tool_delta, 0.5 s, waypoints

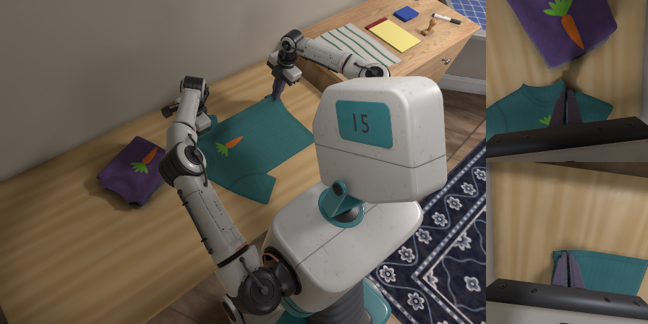R 231 982 1020, -3 100 4, 63 5 -77, 4. L -71 983 769, -3 100 4, -63 -5 77, 5. Base. Camera 1027, 9 81 58, 99 -10 0

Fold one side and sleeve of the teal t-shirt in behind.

R500497440518500500496 L500503440482500500502 B500500500
